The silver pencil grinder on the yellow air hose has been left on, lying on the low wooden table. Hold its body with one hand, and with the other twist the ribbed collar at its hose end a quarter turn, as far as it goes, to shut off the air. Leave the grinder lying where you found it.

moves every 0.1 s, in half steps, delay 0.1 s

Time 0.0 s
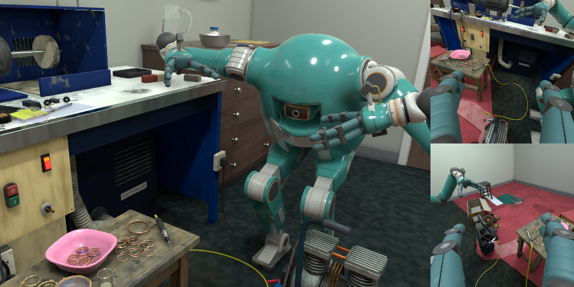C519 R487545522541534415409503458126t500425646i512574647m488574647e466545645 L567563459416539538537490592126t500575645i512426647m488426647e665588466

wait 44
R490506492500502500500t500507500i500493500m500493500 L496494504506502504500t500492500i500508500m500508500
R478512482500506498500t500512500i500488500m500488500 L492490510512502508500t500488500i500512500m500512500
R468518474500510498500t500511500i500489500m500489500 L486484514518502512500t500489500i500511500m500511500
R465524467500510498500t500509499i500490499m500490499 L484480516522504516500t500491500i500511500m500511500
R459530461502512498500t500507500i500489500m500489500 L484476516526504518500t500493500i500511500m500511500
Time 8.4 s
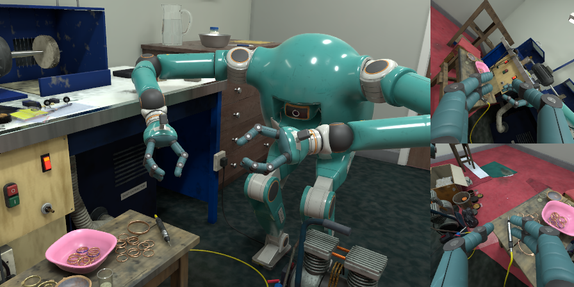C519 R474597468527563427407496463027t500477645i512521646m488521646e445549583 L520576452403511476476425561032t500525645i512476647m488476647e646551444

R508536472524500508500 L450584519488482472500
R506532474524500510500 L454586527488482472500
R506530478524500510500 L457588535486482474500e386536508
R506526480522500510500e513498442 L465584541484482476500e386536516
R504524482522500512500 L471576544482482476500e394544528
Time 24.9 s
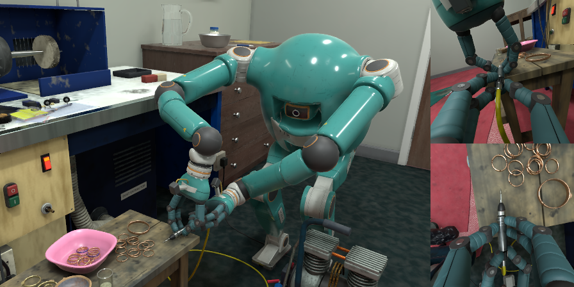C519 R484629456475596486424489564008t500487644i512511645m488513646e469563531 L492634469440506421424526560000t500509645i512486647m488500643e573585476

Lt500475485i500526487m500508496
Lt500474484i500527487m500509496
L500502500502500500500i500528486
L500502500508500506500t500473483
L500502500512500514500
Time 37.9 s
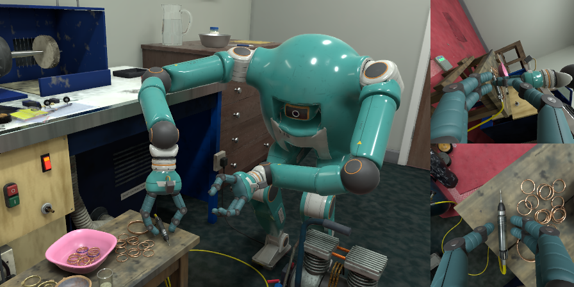C519 R472628456501596472407491466027t500478645i512522646m488522647e458554542 L507617473433503426468409526034t500526645i512475647m488475647e597595466

R500474500
R500462500
R498450500
R498440500
R500438500
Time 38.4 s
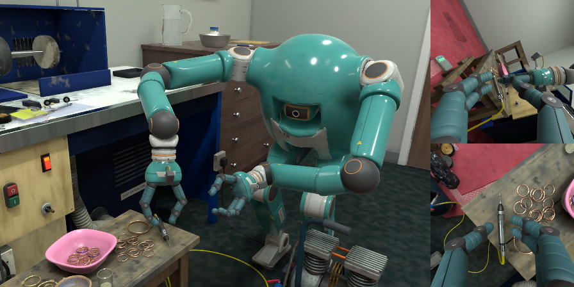C519 R472622456501596472407491466028t500477646i512522646m488522647e457550543 L507617473433503426468409526034t500526645i512475647m488475647e597595466

R500442498
R500456500e498472502
R500468500
R500484500
R500494500
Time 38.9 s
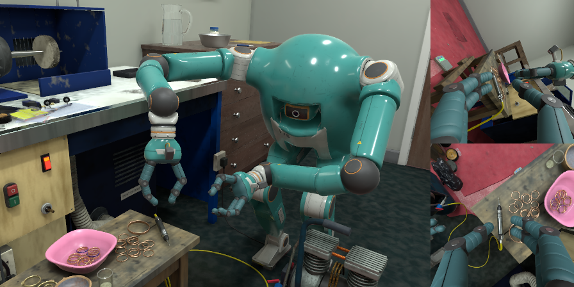C519 R472607456501596472407491466028t500477646i512522646m488522647e456543544 L507617473433502426468409526034t500526645i512475647m488475647e597595466

hold
hold
hold
hold
hold
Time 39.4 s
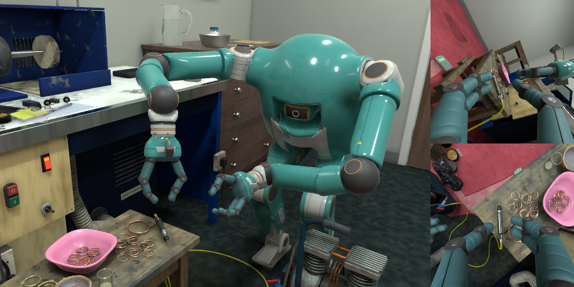C519 R472606456501596472407491466028t500477646i512522646m488522647e456543544 L507617473433503426468409526034t500526645i512475647m488475647e597595466

hold
hold
hold
hold
hold
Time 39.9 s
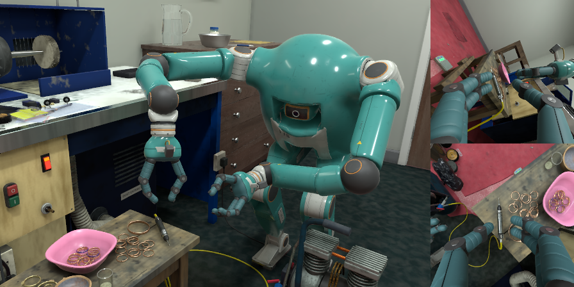C519 R472606456501596472407491466028t500477646i512522646m488522647e456543544 L507617473433503426468409526034t500526645i512475647m488475647e597595466

done
